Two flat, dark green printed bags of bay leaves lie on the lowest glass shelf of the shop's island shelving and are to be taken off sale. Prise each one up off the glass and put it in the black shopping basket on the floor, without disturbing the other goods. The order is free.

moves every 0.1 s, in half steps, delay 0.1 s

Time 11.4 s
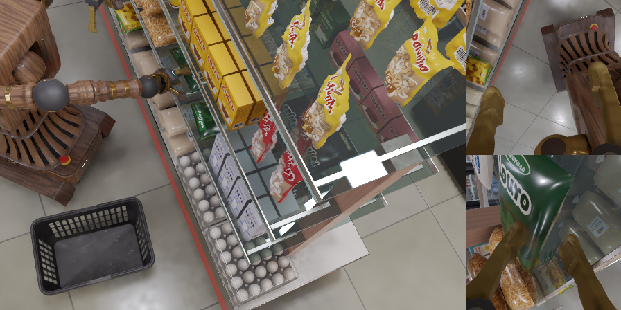C564 R511844483551557564447580472043e416786418 L441802501500600500465500406100e411749573

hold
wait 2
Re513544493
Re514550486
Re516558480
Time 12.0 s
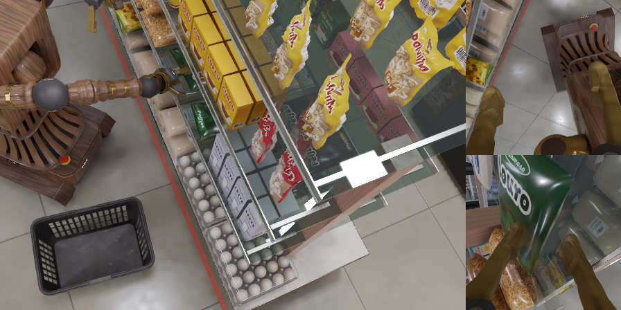C564 R511844483551557564447580471043e416786418 L441802501500600500465500406100e411749573

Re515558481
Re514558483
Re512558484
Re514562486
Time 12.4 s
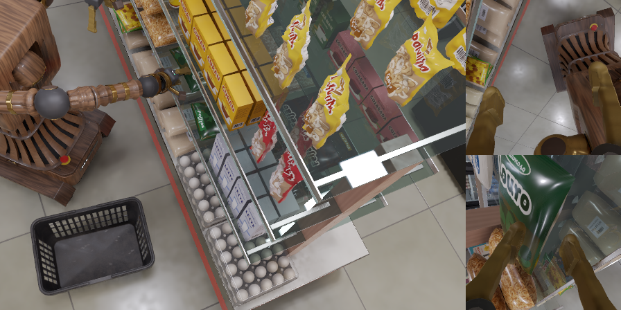C564 R511844483551557564447580472043e417790414 L441802501500600500465500406100e411749573

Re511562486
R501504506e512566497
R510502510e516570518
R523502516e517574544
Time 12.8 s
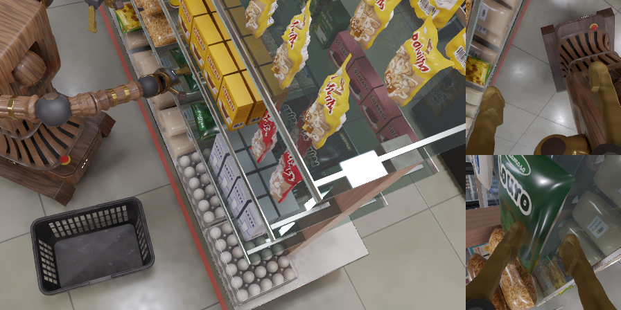C564 R511844483551557564447580472043e418794410 L441802501500600500465500406100e411749573

R528502519e514572560
R525502517e512566563
Re507550546
hold
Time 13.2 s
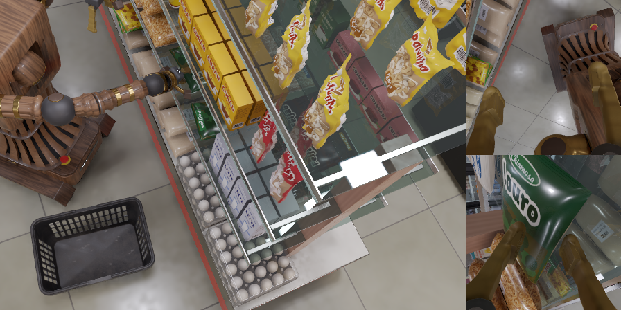C564 R516844486551557564446579472043e420801416 L441802501500600500465500406100e411749573

hold
R495502503
hold
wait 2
R493500502500500500478
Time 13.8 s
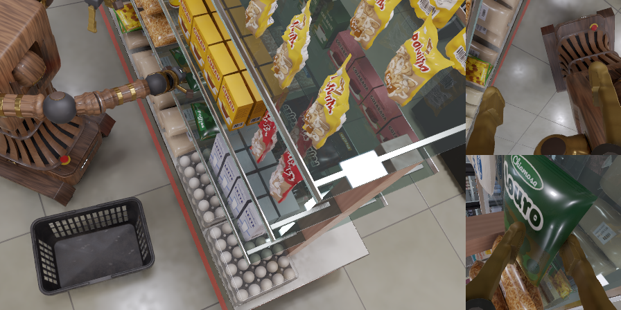C564 R517844486551557564446579472043e420802418 L441802501500600500465500406100e411749573

hold
R493496502499500502500
R490490500496500505500
R481482495492498514500
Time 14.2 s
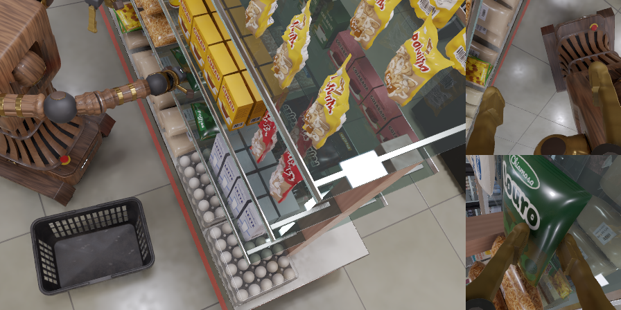C564 R518845486551558564446579472033e420803418 L441802501500600500465500406100e411749573

R469474488487498523500
R447470476485500529500
R429470467485502529500
R412474456486502524500
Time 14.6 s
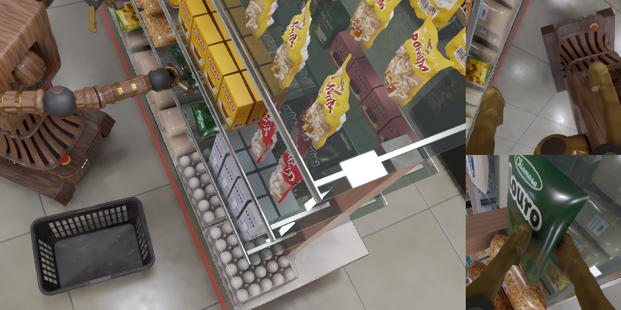C564 R515842485544566561439572467028e420799421 L441802501500600500465500406100e411749573

R402478450488500521500
R395482445489500517492
R397486447490500515500
R421490461494500511504
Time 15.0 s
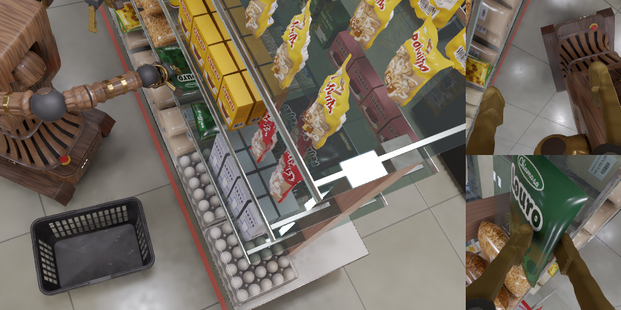C564 R501838478536574556431562463026e415785409 L441802501500600500465500406100e411749573

hold
R481498492499500504504
hold
hold
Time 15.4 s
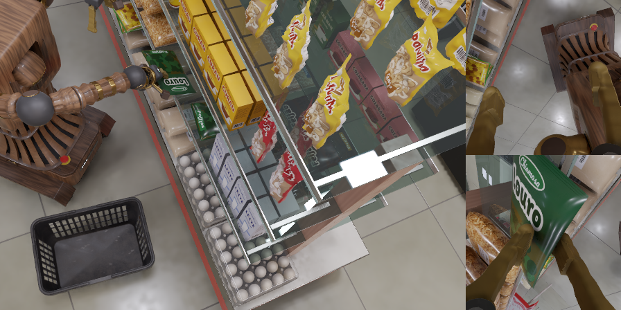C564 R492837473533577554428558462025e410777402 L441802501500600500465500406100e411749573

hold
R496500502500500500500
hold
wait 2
R498500503501502493540
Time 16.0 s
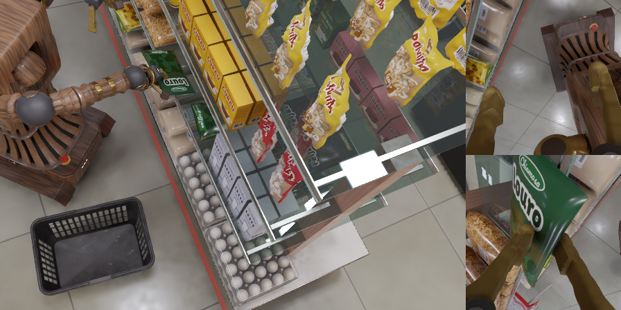C564 R492837473533577554428558462024e410777401 L441802501500600500465500406100e411749573

R501502508505504484540
R506504512509508472540
R506506515511510463529
R506508518513512457500
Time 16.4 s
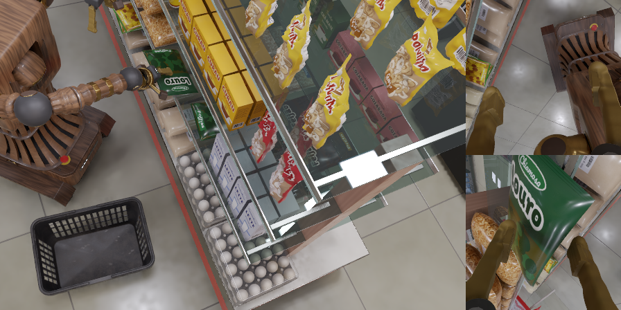C564 R493838474541572556433565466071e410776401 L441802501500600500465500406100e411749573

R505508519516512454500
R504508521516512454500
R504508521517512452500
R504506521516512454500
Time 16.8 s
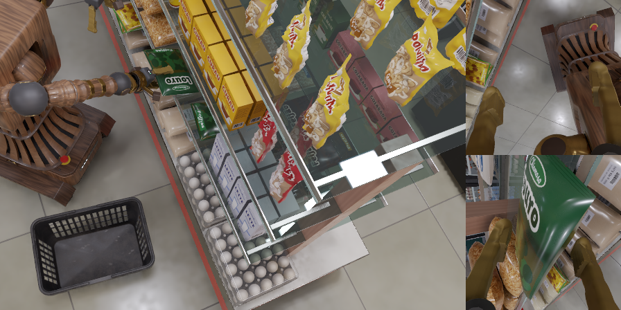C564 R494840477561555557449582476072e407770405 L441802501500600500465500406100e411749573

R505504519516512454500
R504502514514512460500e522530550
R504502511512510466500e525542523
R501500506507508478500e524540501
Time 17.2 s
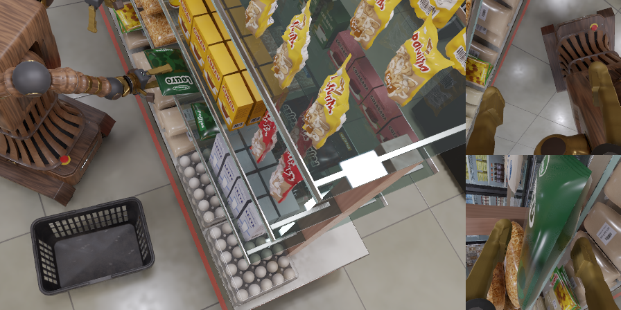C564 R496841479575534557469594486072e407767418 L441802501500600500465500406100e411749573

R499500504
hold
hold
hold
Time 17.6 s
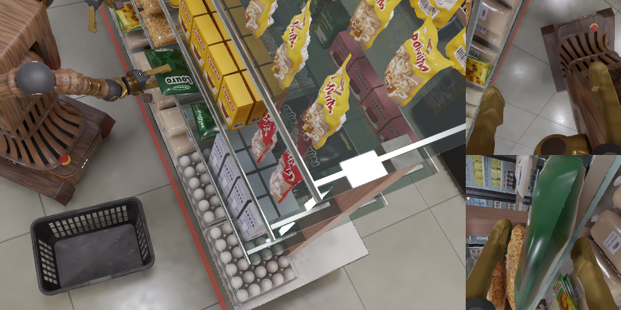C564 R496841480579527555475596489072e409770419 L441802501500600500465500406100e411749573

hold
hold
R498496503
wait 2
R498498503500500500460
R496498502500500500460
R496498502500500500460
R496498502500500500466
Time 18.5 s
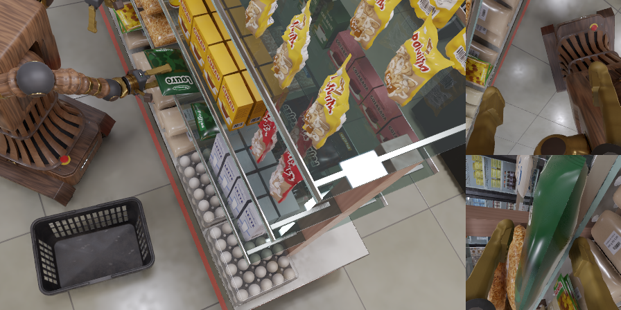C564 R496841480579527555475596489060e409770420 L441802501500600500465500406100e411749573

hold
hold
R488488499
R472472491
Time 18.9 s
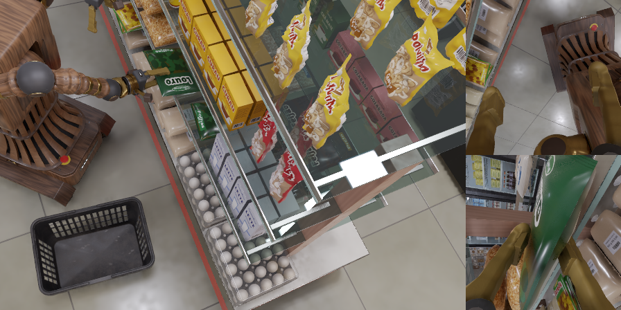C564 R496841480579527555475596489031e409770420 L441802501500600500465500406100e411749573

R459458481501500498500
R451452472502502497495
R445456457507508498500
R438462436512516497500
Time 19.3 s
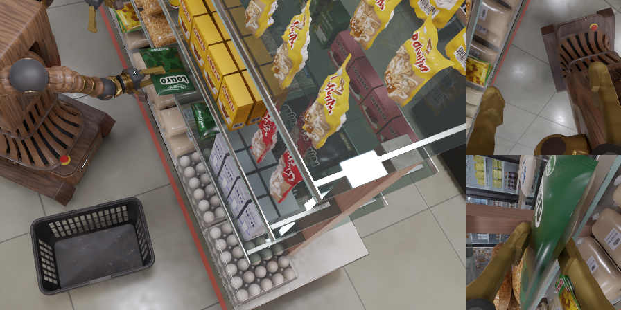C564 R491836477579527555475596489029e405764417 L441802501500600500465500406100e411749573

R435470421517522498500
R437480415518524499500e480484451
R443496417518524504500
R449516419514522511500
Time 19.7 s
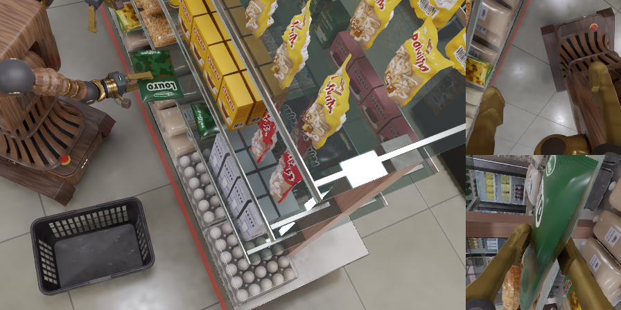C564 R482831466585522549476597499029e399757411 L441802501500600500465500406100e411749573

R453540414514522521500
R452560406515522530500
R448574398516524535500
R447580392516524538500e495528422
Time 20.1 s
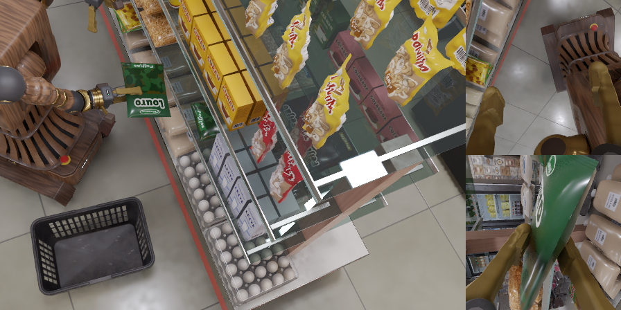C564 R474836453588526540467594510029e396756403 L441802501500600500465500406100e411749573

R445584393515524540500
R445584393516524541500
R445584393515524542500
R445582393515524542500
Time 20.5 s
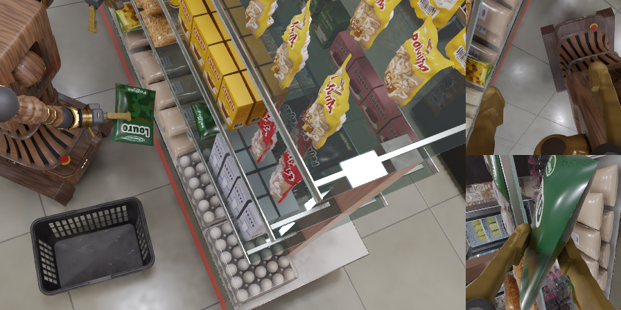C564 R467848437586540533452585521029e394759391 L441802501500600500465500406100e411749573

R445582393515524540500e481538421
R443584391515524540500
R445586393510526539500
R445588393507528539500
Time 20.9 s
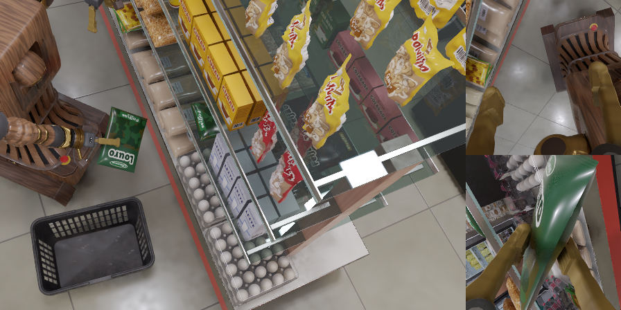C564 R457863418578558525437568537029e389763378 L441802501500600500465500406100e411749573

R446588394504528537500
R446588394501530534500
R446590394498530534500
R448588395498530534500e520540488
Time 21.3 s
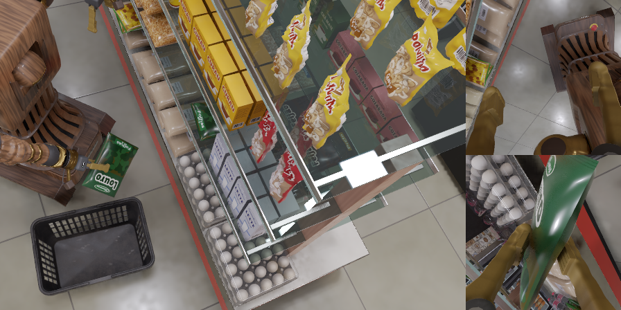C564 R449877400567572516431553550029e386769369 L441802501500600500465500406100e411749573

R448588395498530534500
R448588395498530534500
R445588395498530534500
R445588395498530534500
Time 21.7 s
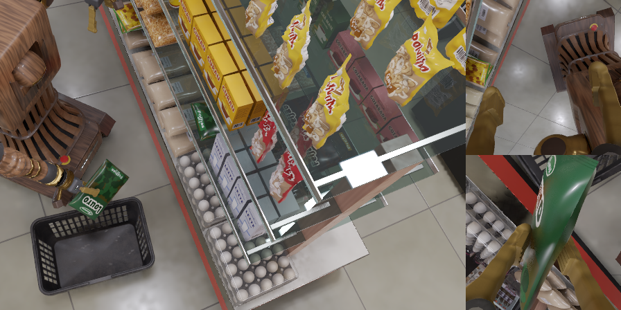C564 R441892383554584506431540561029e387774367 L441802501500600500465500406100e411749573

R445588395498530534500
R445588398497530533500
R450580405496528530500
R458566421497522526500
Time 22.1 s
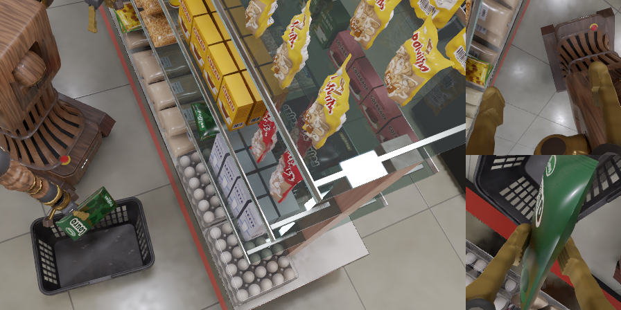C564 R432907367537593498436527572029e390782364 L441802501500600500465500406100e411749573

R469546442498516519500
R482526468
R490510487499504504500
hold
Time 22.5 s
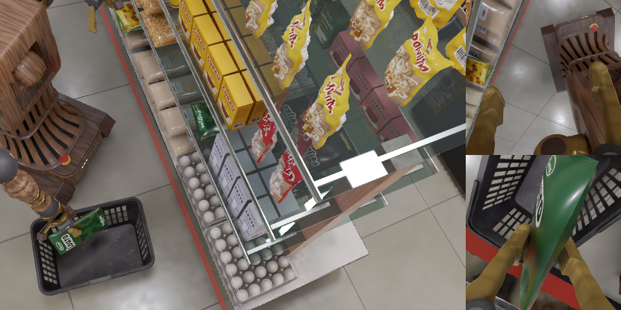C564 R427916356525597494441520578029e393788364 L441802501500600500465500406100e411749573

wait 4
R498498499
hold
hold
hold
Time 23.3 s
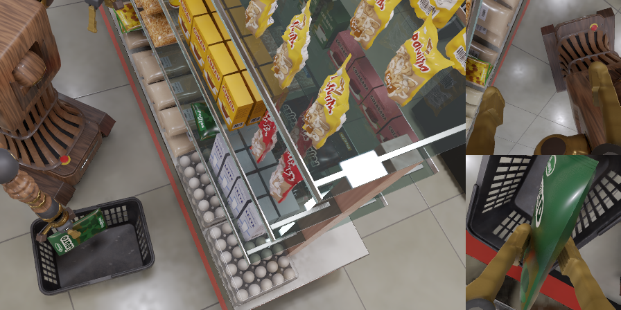C564 R427917355525597494441520578029e393789363 L441802501500600500465500406100e411749573

R498520499500502500500
R498546499
R497580498500504500500
R494604498500504500500
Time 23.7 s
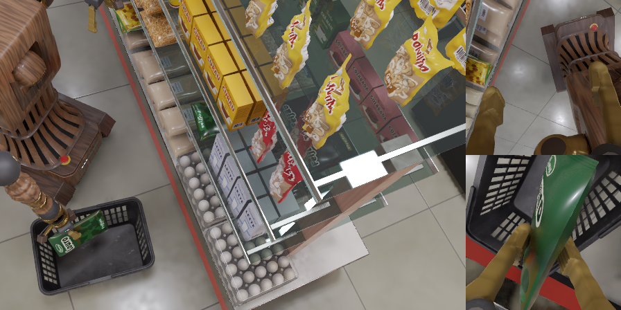C564 R427921355524597494442520579029e394791363 L441802501500600500465500406100e411749573

R494618498500506500500
R494626498
R495628496497506500500
R492628497
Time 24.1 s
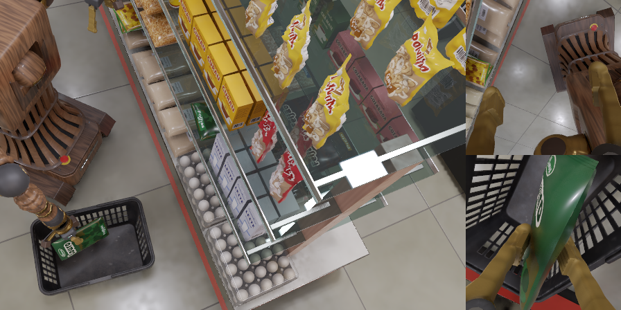C564 R426940354524597493444519580029e396809362 L441802501500600500465500406100e411749573

R492628497498506499500
R492626497
R495620496500506500500
R494610498
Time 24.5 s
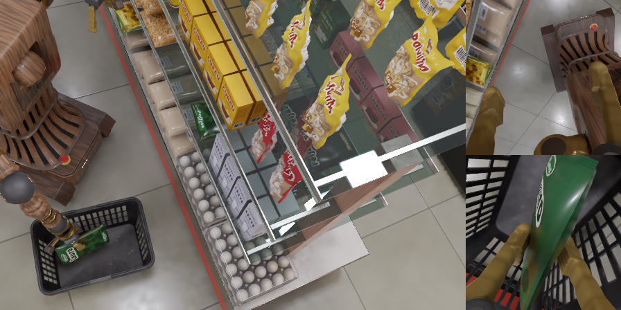C564 R426961354523597492446520582029e395830364 L441802501500600500465500406100e411749573

R496592499
R494574501498502499500
R496560499498502499500
R494548501
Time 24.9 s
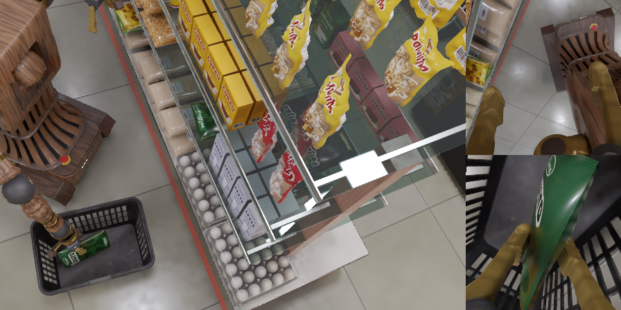C564 R425975353522597491447519583029e391849369 L441802501500600500465500406100e411749573

R494532501
R496514499498502499500
hold
R499496502
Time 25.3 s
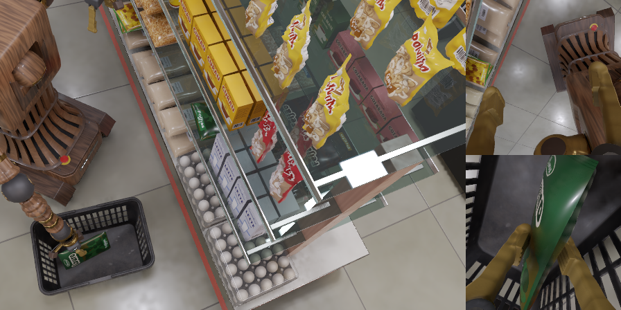C564 R425982353523597491448520583029e387858373 L441802501500600500465500406100e411749573

hold
hold
R496496502500500500540
R497496500500500500540
